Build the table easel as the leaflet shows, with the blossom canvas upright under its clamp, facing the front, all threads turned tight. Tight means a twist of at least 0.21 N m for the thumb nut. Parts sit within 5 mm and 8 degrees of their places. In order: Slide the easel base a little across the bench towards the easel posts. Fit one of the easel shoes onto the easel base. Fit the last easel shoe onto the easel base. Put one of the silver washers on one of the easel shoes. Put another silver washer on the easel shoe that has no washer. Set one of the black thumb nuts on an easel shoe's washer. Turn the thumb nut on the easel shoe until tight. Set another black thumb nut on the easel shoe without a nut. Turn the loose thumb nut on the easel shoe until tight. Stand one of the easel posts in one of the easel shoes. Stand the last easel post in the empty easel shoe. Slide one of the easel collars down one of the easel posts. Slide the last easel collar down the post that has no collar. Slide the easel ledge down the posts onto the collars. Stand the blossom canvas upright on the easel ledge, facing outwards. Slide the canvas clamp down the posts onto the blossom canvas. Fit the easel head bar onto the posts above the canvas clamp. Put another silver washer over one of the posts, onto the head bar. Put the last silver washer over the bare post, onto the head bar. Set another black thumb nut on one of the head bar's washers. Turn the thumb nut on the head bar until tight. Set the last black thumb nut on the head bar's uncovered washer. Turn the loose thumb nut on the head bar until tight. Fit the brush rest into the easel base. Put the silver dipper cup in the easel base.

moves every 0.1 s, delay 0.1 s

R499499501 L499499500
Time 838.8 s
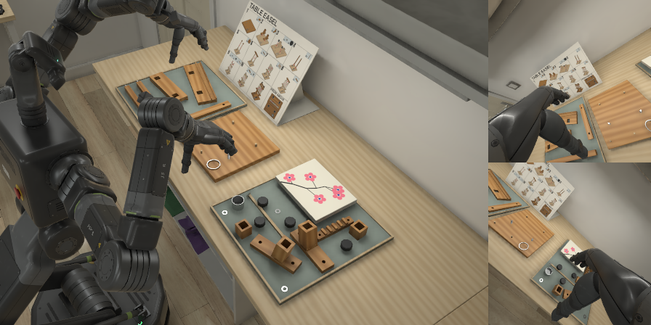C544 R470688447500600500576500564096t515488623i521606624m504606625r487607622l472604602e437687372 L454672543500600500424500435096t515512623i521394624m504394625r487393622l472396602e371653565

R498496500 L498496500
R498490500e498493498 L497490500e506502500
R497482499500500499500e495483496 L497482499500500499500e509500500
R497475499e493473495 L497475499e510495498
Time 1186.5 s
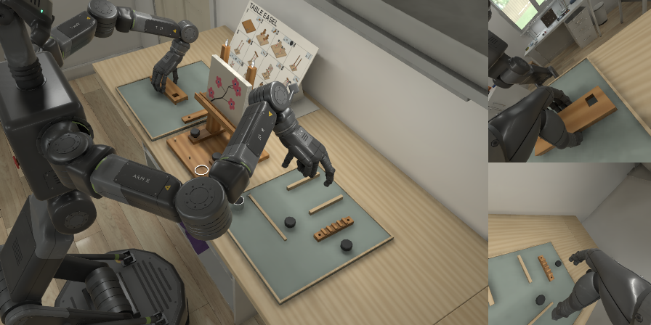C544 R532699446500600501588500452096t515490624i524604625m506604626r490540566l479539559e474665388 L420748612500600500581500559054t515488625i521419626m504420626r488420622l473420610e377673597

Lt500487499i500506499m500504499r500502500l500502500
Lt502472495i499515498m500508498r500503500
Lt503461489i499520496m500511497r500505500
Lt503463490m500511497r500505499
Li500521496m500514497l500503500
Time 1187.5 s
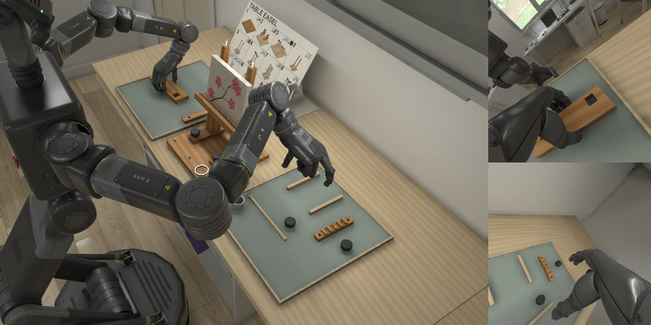C544 R532699446500600501588500452096t515490624i524604625m506604626r490540566l479539559e474665388 L420748612500600500581500559050t516486625i521421626m504421626r488421621l472426609e377673597

L500479499500499499500t498487498i500508499m500506499
L502473497499498497500t499485498i500508499r500502500
L504472494498497493500t500481497i500510499m500507499
L507472488497497489500t501476496i500512498m500508498r500503500e481481506
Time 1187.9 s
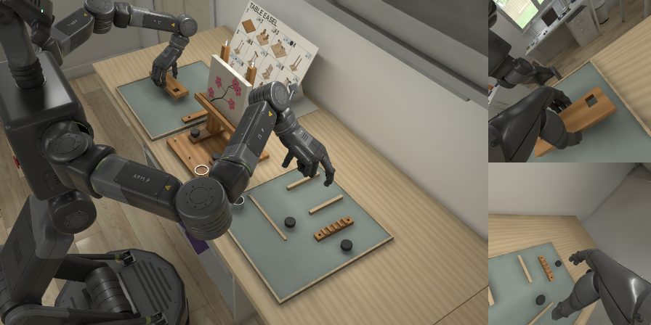C544 R532699446500600501588500452096t515490624i524604625m506604626r490540566l479539559e474665388 L421741611502600499580499560051t515488625i521421625m504421626r488421622l472426609e375670598

L510471481496496485500t501475495i500513498e476483508
L513469472495496480500e468486509
L515467465493496476500t501476496e461490509
L516466463491495474500e459492508
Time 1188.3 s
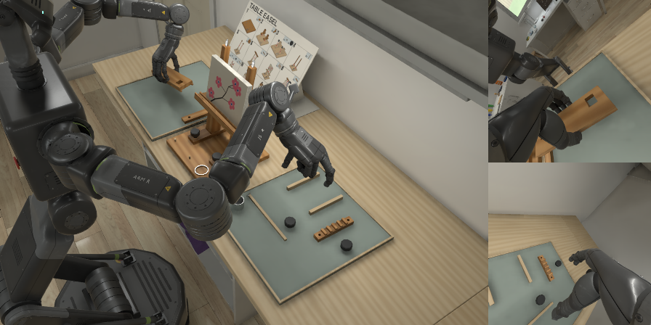C544 R532699446500600501588500452096t515490624i524604625m506604626r490540566l479539559e474665388 L426730603523597495575485564050t515487624i521422625m504421626r488421622l472426609e366664601

L515469464489494474500t501478496i500512498
L515471467487493475500
L515471470485493475500t500479497i500511499
L514473473484492476500
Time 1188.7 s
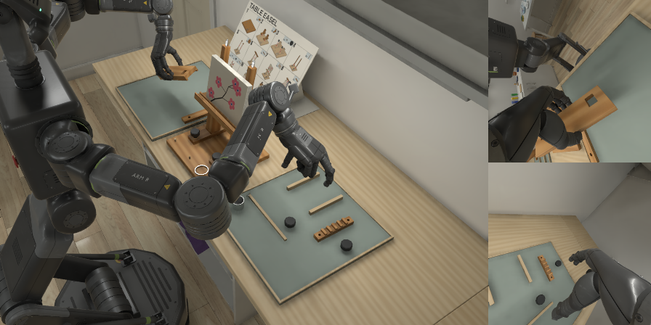C544 R532699446500600501588500452096t515490624i524604625m506604626r490540566l479539559e474664388 L433718589554583485563472573051t515487624i521422625m504421626r488421622l472426609e351662604

L513474476483490478500
L513475478481488480500
L513475479480487483500
L513476480479486484500
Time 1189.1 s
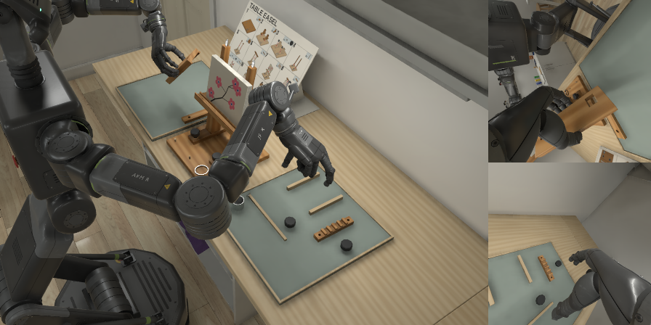C544 R532699446500600501588500452096t515490624i524604625m506604626r490540566l479539559e474664388 L439708580576561478544475586051t515487624i521421626m504421626r488421622l472426609e341666604

L512477482479486486500
L512478483478484489500
L512478484477483492500
L512478484477483494500
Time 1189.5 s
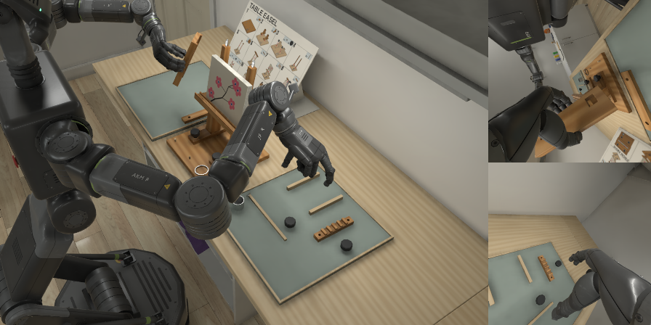C544 R532699446500600501588500452096t515490624i524604625m506604626r490540566l479539559e474664388 L445699573589542481523495597051t515487624i521422626m504421626r488421622l472426609e334670604

L512478484478482495500
L512477485478482497500
L512477485478481499500
L512477487479481501500
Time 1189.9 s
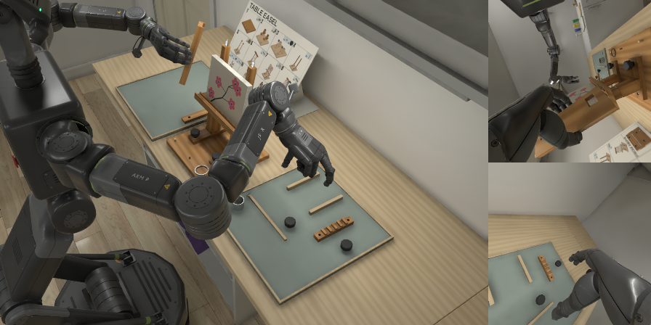C544 R532699446500600501588500452096t515490624i524604625m506604626r490540566l479539559e474664388 L450690568594533491500524597051t515487624i521422626m504421626r488421622l472426609e330672603

L512478487479481503500
L512477487479481504500
L513477487480481506500
L513476487481481507500
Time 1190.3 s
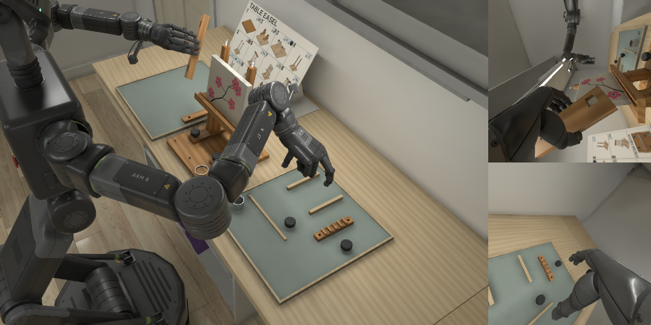C544 R532699446500600501588500452096t515490624i524604625m506604626r490540566l479539559e474664388 L455682563593538506475549584051t515487624i521422626m504421626r488421622l472426609e330673603

L513475488481481508500e520479503
L513476489482481509500e525479502
L514476489482481510500e529476500
L515474489483480511500e536471498
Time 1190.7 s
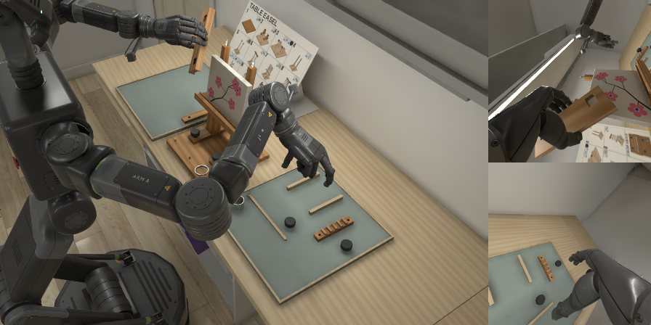C544 R532699446500600501588500452096t515490624i524604625m506604626r490540566l479539559e474665389 L459675560586549516453561564051t515487624i521422626m504422626r488421622l472426609e338666604

L515475490483480513500e537467496
L515475490484481514500e540463491
L516473490484481513500
L517474490484481514500
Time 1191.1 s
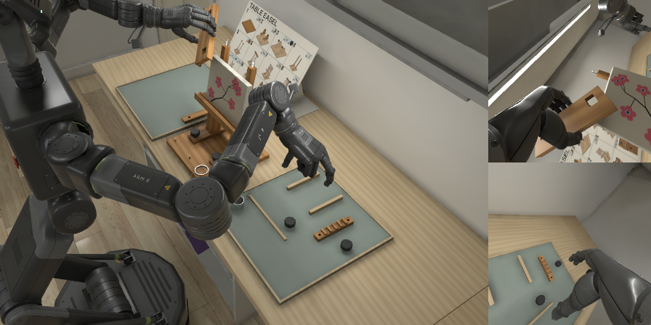C544 R532699446500600501588500452096t515490624i524604625m506604626r490540566l479539559e474665389 L466666556569569523428562531051t515487624i521422626m504422626r488421622l472426609e351654602

L518473491485481515500
L519472491485481516500
L520472490486482516500
L522472489486482517500
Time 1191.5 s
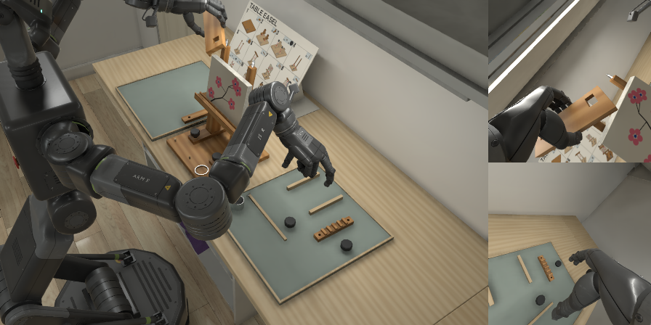C544 R532699446500600501588500452096t515490624i524604625m506604626r490540566l479539559e474665389 L472657552547585522413548499051t515487624i521422626m504422626r488421622l472426609e367640595

L523472489486483517500
L525473488487484517500
L525476488488485515500e540477456
L523481488490487513500
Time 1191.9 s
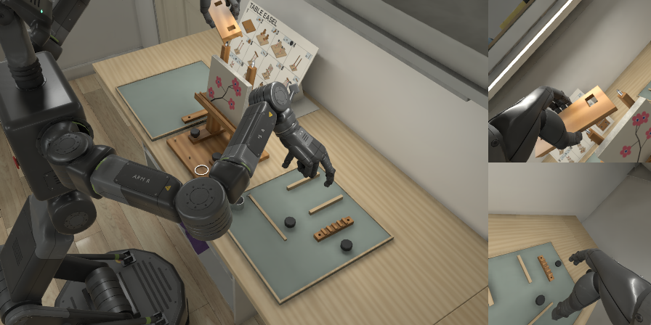C544 R532699446500600501588500452096t515490624i524604625m506604626r490540566l479539559e474665389 L481648547522597513407525473051t515487624i521422626m504422626r488421622l472426609e383629582

L521487489492490510500
L518494489493492509500
L517500489494493509500
L514508489494494509500
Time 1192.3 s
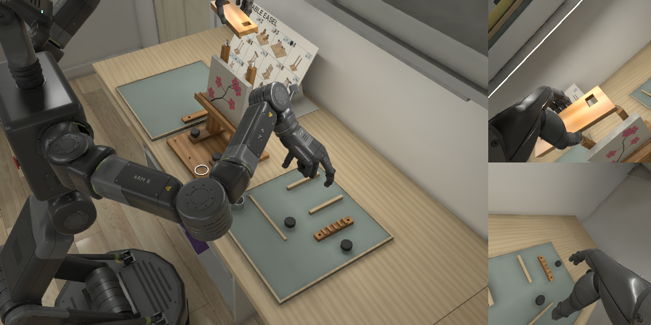C544 R532699446500600501588500452096t515490624i524604625m506604626r490540566l479539559e474665389 L489644542506600504409507459051t515487624i521422626m504422626r488421622l472426609e395624567

L512515488494495509500
L508524489494494510500
L504531490493494511500
L500532493493495511500
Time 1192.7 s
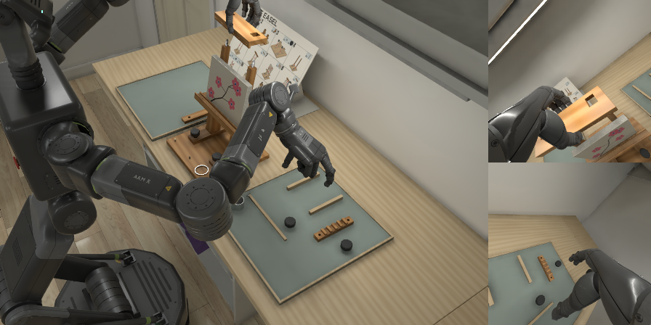C544 R532699446500600501588500452096t515490624i524604625m506604626r490540566l479539559e474665389 L493651537492600496413491452051t515487624i521422626m504422626r488421622l472426609e404627556

L498527496494496509500
L497516498
L497507500499499502500
hold
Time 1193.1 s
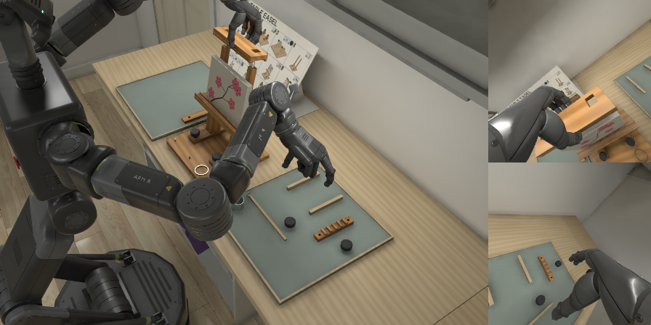C544 R532699446500600501588500452096t515490624i524604625m506604626r490540566l479539559e474665389 L493661535482598488417479449051t515487624i521422626m504421626r488421622l472426609e409632554

L498498500
hold
hold
L498500501i499511499m501507499
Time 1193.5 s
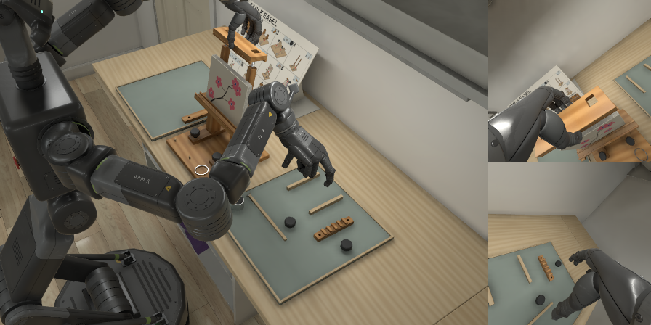C544 R532699446500600501588500452096t515490624i524604625m506604626r490540566l479539559e474665389 L493661535482598488417479449051t515487624i521422626m504421626r488421622l472426609e409632554

L497502500e500498499
L497504500
L497504500500500500500
L497505500t500480497
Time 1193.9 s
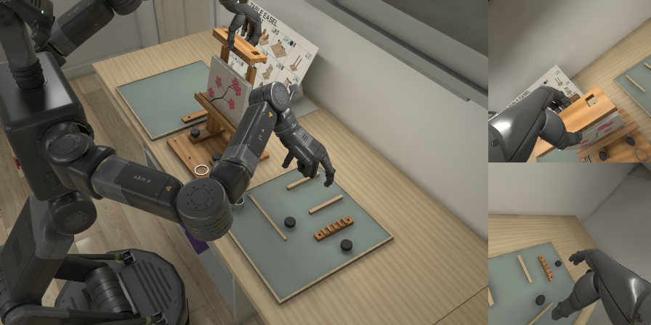C544 R532699446500600501588500452096t515490624i524604625m506604626r490540566l479539559e474665389 L493662535482598489417479449051t515487624i521421626m504421626r488421622l472426609e409632555

L497505500
L497505500
L497505500500499501500t500481497i500510498
L497506499
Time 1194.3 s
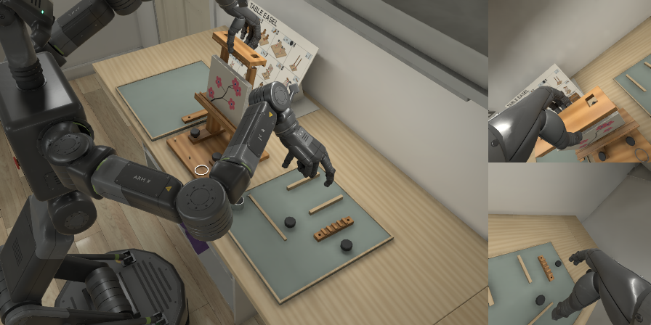C544 R532699446500600501588500452096t515490624i524604625m506604626r490540566l479539559e474665389 L492664535482598489417479449051t515487624i521422626m504421626r488421622l472426609e408633556

L497505499
L497505499t500480497
L497505500t500478496i499511498
L497505499
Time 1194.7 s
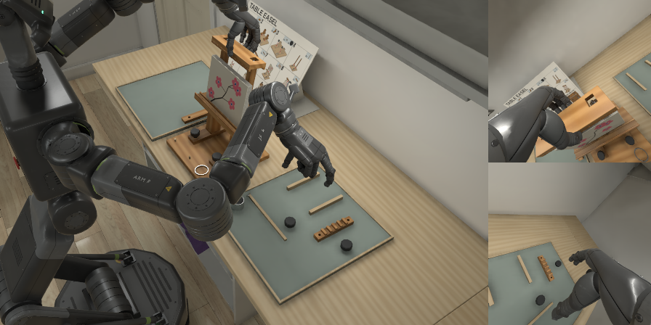C544 R532699446500600501588500452096t515490624i524604625m506604626r490540566l479539559e474665389 L492667534481598489417478448051t515487624i521422625m504421626r488421622l472426609e409634557

L497505499
L497505500r500503499
L497505500
L497505500
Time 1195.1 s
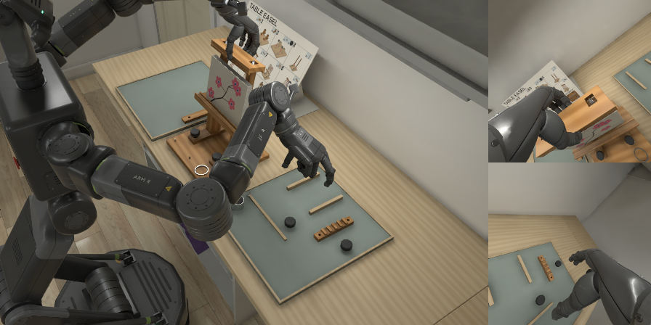C544 R532699446500600501588500452096t515490624i524604625m506604626r490540566l479539559e474665389 L491670534481598489417478448051t515487624i520421625m504421626r488421622l472426609e409635558

L497505500
L497504500
hold
hold
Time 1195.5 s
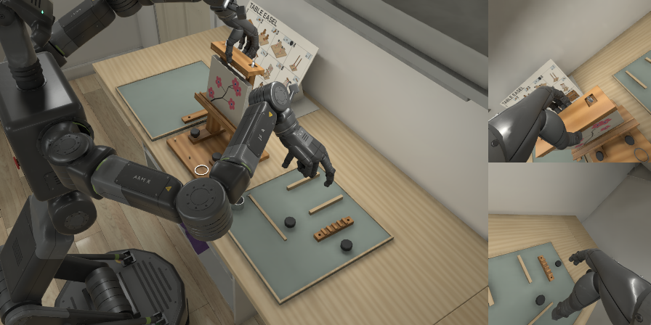C544 R532699446500600501588500452096t515490624i524604625m506604626r490540566l479539559e474665389 L491672534481598489417478448051t515487624i520422625m504421626r487421621l472426609e408636559

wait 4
L498499501
hold
hold
hold
L496506499
L495513499
L495516498
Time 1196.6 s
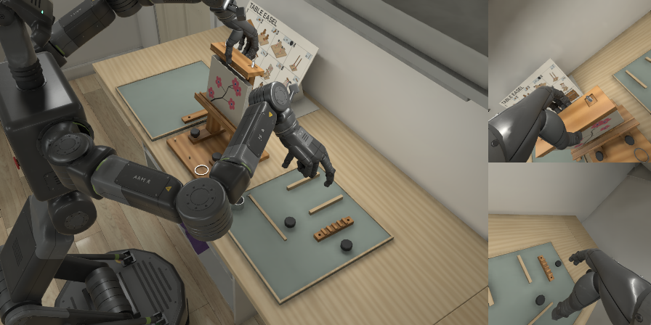C544 R532699446500600501588500452096t515490624i524604625m506604626r490540566l479539559e474665389 L490673534481598489417478448051t515487624i520422625m504421626r487421621l472426609e408636560

L496512499
L496508499e499500502
L497506500
L497503500
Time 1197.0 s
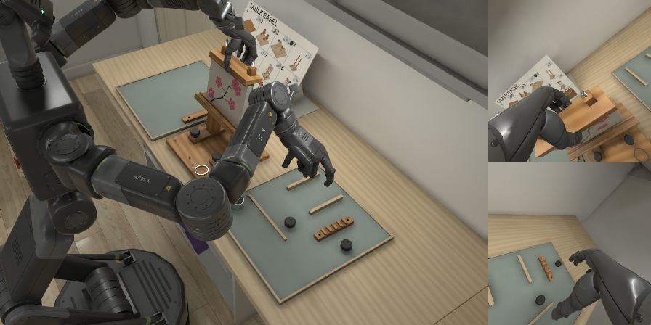C544 R532699446500600501588500452096t515490624i524604625m506604626r490540566l479539559e474665389 L489678533481598489417478448051t515487624i520422625m504421626r487421621l472426609e408638562

hold
hold
Lt499477496i500512499m500508498
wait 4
Lt500478496
hold
hold
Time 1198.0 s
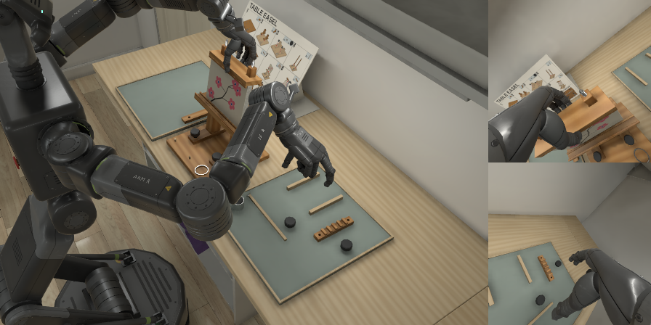C544 R532699446500600501588500452096t515490624i524604625m506604626r490540566l479539559e474664389 L489679533481598489417478448051t515487624i521421626m504421626r487421621l472426609e407638563

Lt499483498i500509499m500506499r500502500
Lt500493500i500503500m500502500r500501500
Lt500501500i500499500m500499500r500499500
Lt500501500i500499500m500499500l500498500
Lt500501500i500498500m500498500r500498500l500497500
Lt500502500i500498500m500498500r500497500l500497500
Lt500504500i500495500m500495500r500495500l500494500
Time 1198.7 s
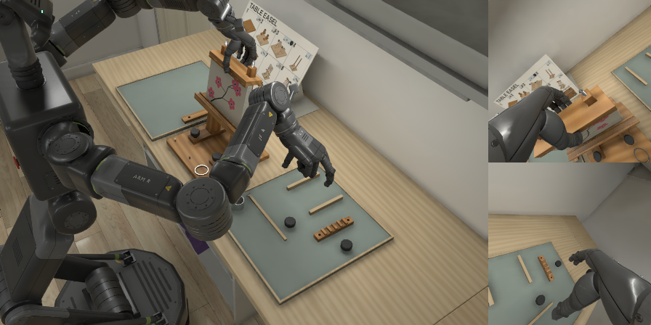C544 R532699446500600501588500452096t515490624i524604625m506604626r490540566l479539559e474665389 L489679533481598489417478448055t515490624i521419626m504419626r487419621l472424609e408638563

Lt500507500i500492500m500491500r500491500l500486499
Lt500505500l500487499
hold
hold
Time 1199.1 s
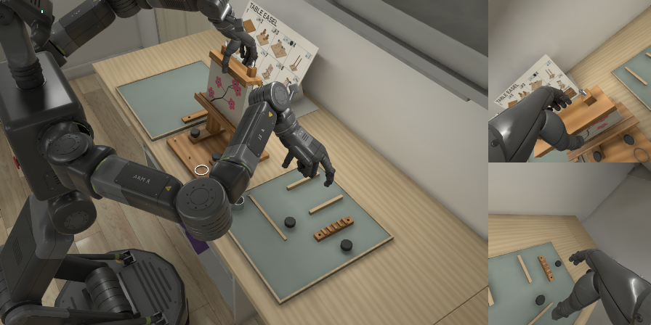C544 R532699446500600501588500452096t515490624i524604625m506604626r490540566l479539559e474664389 L489679533481598489417478448069t515496624i521411626m504411626r487411621l472409609e408638563

hold
L504492504t500497500i500501500m500502500r500503500l500502501
L509485508t500492500i500506500m500508500r500508500l500507501
L513478511t500488500i500510500m500512500r500512500l500512501
L514476512t499500500i500510500m500512499r500512500l500511500
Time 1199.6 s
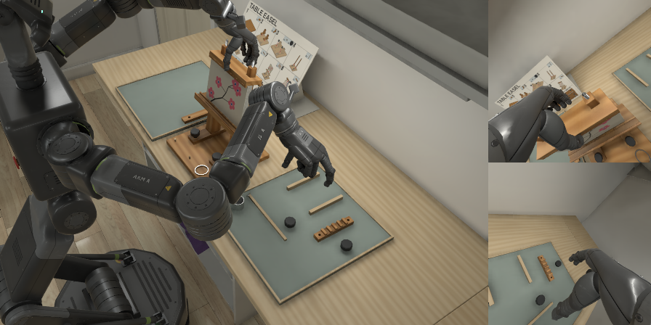C544 R532699446500600501588500452096t515490624i524604625m506604626r490540566l479539559e474664389 L491677534481598488417478448066t515494624i521413626m504413626r487414621l472412609e408638561

L509475510501500499500t500504500i500510500m500506499r500505500l500508499
L501475509i500505500m500505500r500505500l500503499
L491475511502501497500t500497500i500501500m500501500r500503500l500502500
L485475516502502496500t501482498i500506498m500503499
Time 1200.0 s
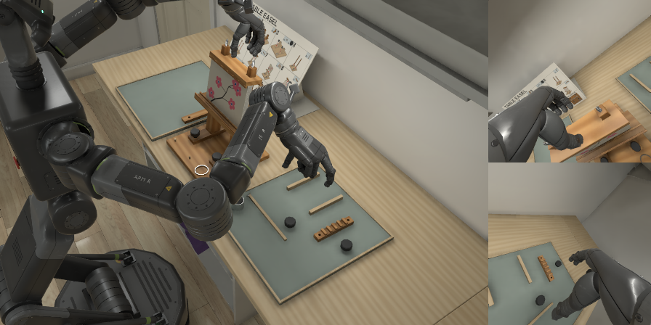C544 R532699446500600501588500452096t515490624i524604625m506604626r490540566l479539559e474664389 L495668538481598489417479448053t515493625i521425626m504424625r487424621l472424609e410635556

L479479522503504494500t500496500i500502500m500502500
L476486526504505492500t500496500e471491535
L472497531507506490500t500497500i500500501e463495543
L469505535509507488500t501481497i500508498m500503499
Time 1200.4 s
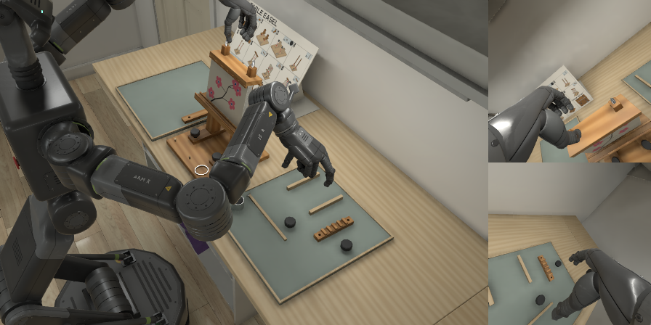C544 R532699446500600501588500452096t515490624i524604625m506604626r490540566l479539559e474664389 L489661546488599494414486451042t515484624i521427626m504427625r487427621l472425609e402632565

L466516539510510487500t500498500i500500499m500500499
L465524541512513486500t500502501i500497500m500499500
L467533539513518488500
L469537535513521490500e447530540
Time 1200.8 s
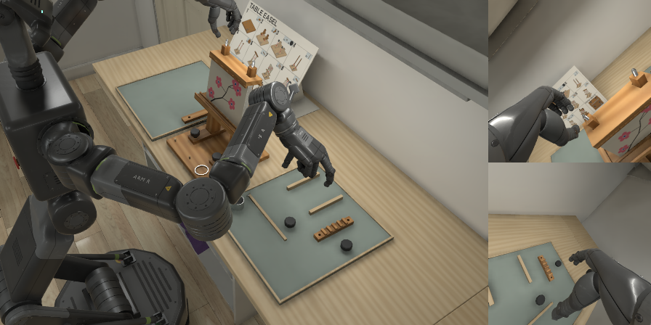C544 R532699446500600501588500452096t515490624i524604625m506604626r490540566l479539559e474665389 L479666560505600507408508462034t515477624i521429625m504428625r487427621l472425609e384635585

L473539529512524494500e451530532
L476539525510525497500e456531525
L479539521508526500500e462529519
L481539520506527502500
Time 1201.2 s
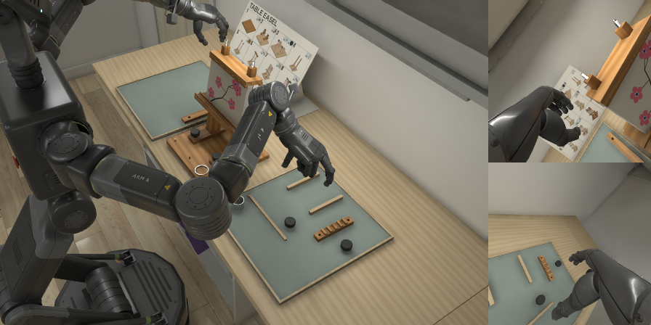C544 R532699446500600501588500452096t515490624i524604625m506604626r490540566l479539559e474664388 L470678572518597519403521488037t515479625i521427625m504427625r487427621l472425609e366646598

L484537516503527504500
L486538514501528506500
L488539511499527507500
L489539509498527508500
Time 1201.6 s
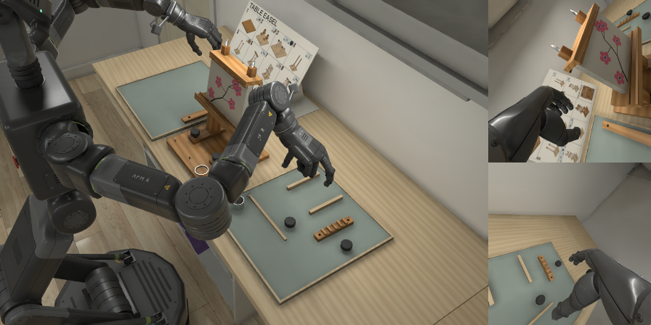C544 R532699446500600501588500452096t515490624i524604625m506604626r490540566l479539559e474664388 L464693579522596518404517524037t515479625i521427625m504427625r487427621l472425609e356656602

L490540506497527508500
L491542502496527508500
L492545496494527508500
L493549491493526508500e523527496
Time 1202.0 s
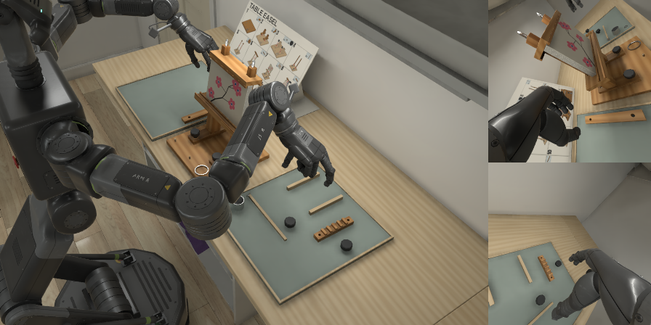C544 R532699446500600501588500452096t515490624i524604625m506604626r490540566l479539559e474664389 L459711582516599507419509559037t515479625i521427625m504427625r487427621l472425609e357665603

L496551484493524507500e526527493
L498550478494521505500e527525492
L500540477496516503500
L500529482498510501500
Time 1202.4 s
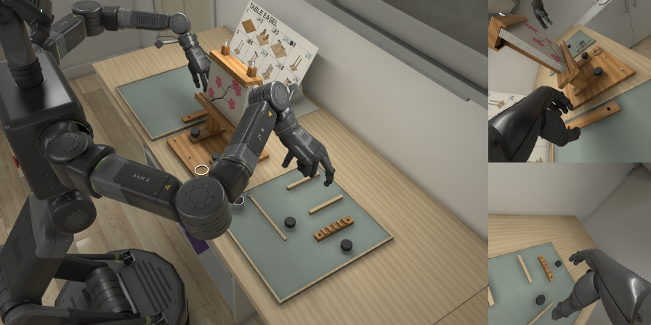C544 R532699446500600501588500452096t515490624i524604625m506604626r490540566l479539559e474664388 L458730576506600494441508580037t515479625i521427625m504427625r487427621l472425609e366676601

L500513490
hold
hold
hold
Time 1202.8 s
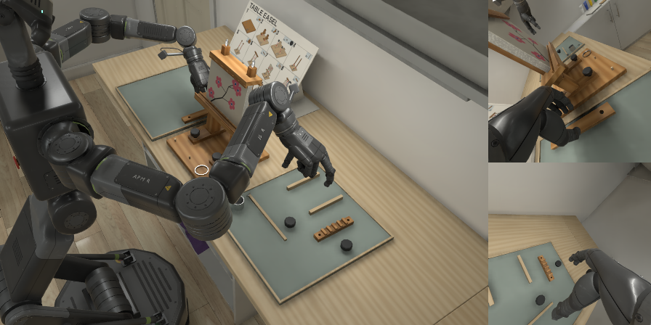C544 R532699446500600501588500452096t515490624i524604625m506604626r490540566l479539559e474665388 L458737571505600492448509585037t515479625i521427625m504427625r487427621l472425609e370680599

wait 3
L499499500
hold
hold
L500508500501501500500
L500516500
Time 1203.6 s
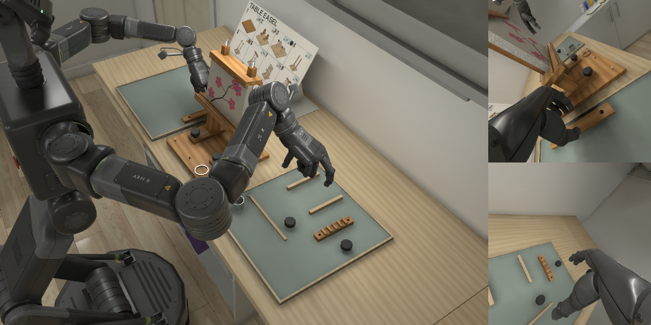C544 R532699446500600501588500452096t515490624i524604625m506604626r490540566l479539559e474665388 L458738571505600492448509585037t515479625i521427625m504427625r487427621l472425609e370680599

L499520500
L499517500
L499510500
hold
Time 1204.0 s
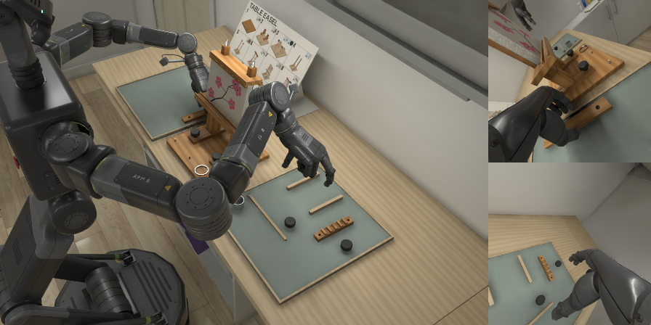C544 R532699446500600501588500452096t515490624i524604625m506604626r490540566l479539559e474665388 L458745571505600493449508586037t515479625i521427625m504427625r487427621l472425609e371683598

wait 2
L498500500
L499503500
L499505500
L499505500
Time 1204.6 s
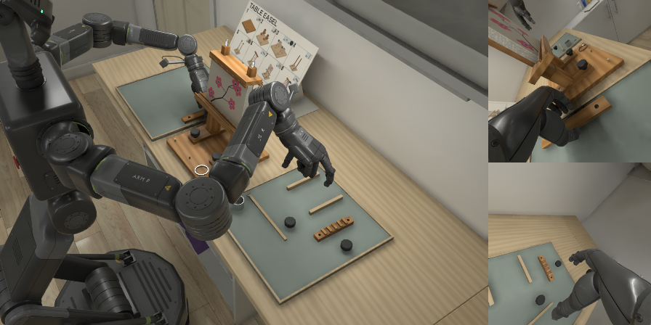C544 R532699446500600501588500452096t515490624i524604625m506604626r490540566l479539559e474665388 L458746571505600493449508585037t515479625i521427625m504427625r487427621l472425609e371684598

L499505500
L499505500
L499504500
hold
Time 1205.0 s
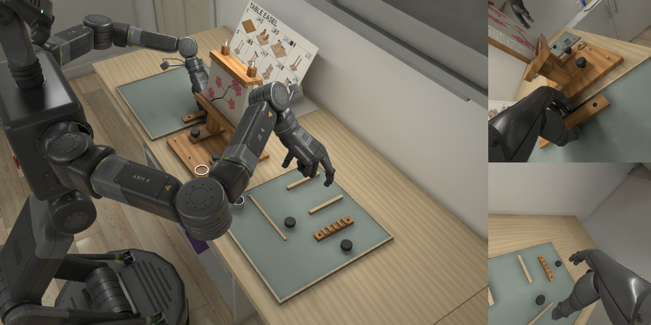C544 R532699446500600501588500452096t515490624i524604625m506604626r490540566l479539559e474665388 L458748571505600493449509585037t515479625i521427625m504427625r487427621l472425609e371685598

Lt499500500
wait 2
Lt499494500i500505500m500505500r500505500l500505500
Li500511500m500511500r500510500l500510500
Lm500507500r500505500l500505500
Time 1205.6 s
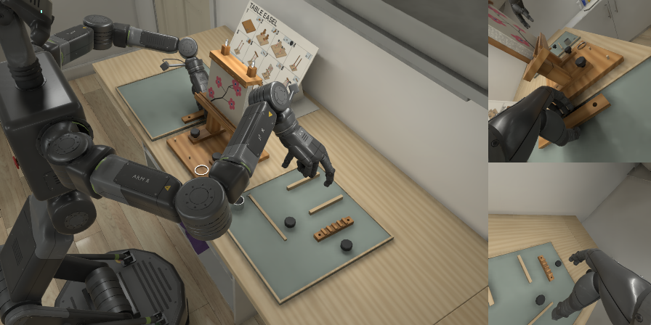C544 R532699446500600501588500452096t515490624i524604625m506604626r490540566l479539559e474665389 L458748571505600493449508585034t515478625i521429625m504430625r487430621l472428609e371686598

L498502500t500494500i500506500m500505500r500505500l500505500
Lt501496499i500500499m500501499r500505500l500505500
Lt501490498i500503499m500502499
Lt502484496i500507498m500504499r500502499
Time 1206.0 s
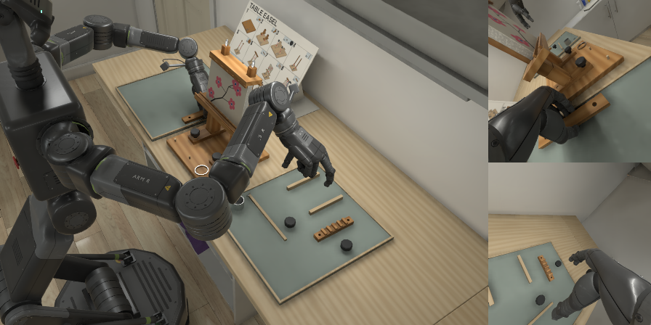C544 R532699446500600501588500452096t515490624i524604625m506604626r490540566l479539559e474665389 L458748571505600493449508585025t515475625i521434625m504435625r487437622l472436609e371686598

Lt502483495m500505498r500502499
Lt502483495i500508498m500506498l500501500
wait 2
L498491500
L498482501e498488503
L497475507
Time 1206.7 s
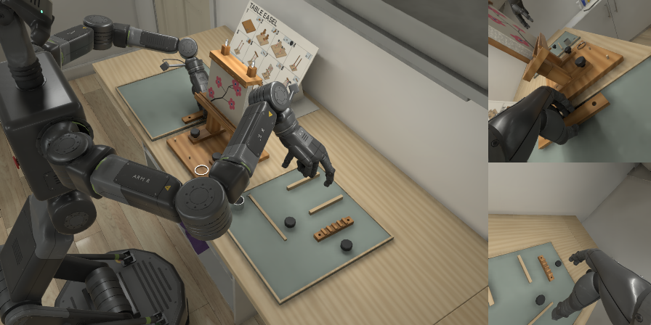C544 R532699446500600501588500452096t515490624i524604625m506604626r490540566l479539559e474665388 L458748571505600493449508586023t515473624i521435625m503435625r487437621l472438609e371686598

L494475512
L491474516500498500500
L489470515500496500500
L488464510500493501500t500484496i499509497m501506498
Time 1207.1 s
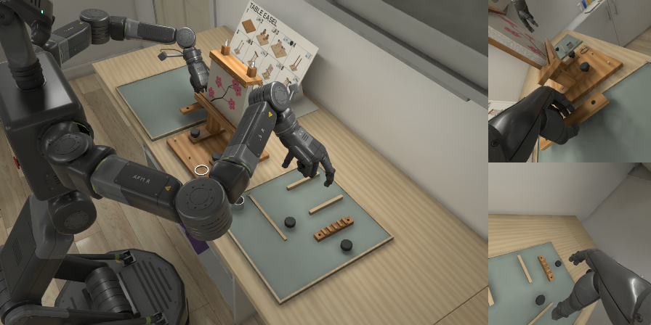C544 R532699446500600501588500452096t515490624i524604625m506604626r490540566l479539559e474665388 L457739575505600493448508585023t516473624i521435625m503435625r487438621l472438609e369681600

L488456504500490502500
L489448496500487502500e480472506
L489441489500484502500e480467505
L491439484501481503500e481465503
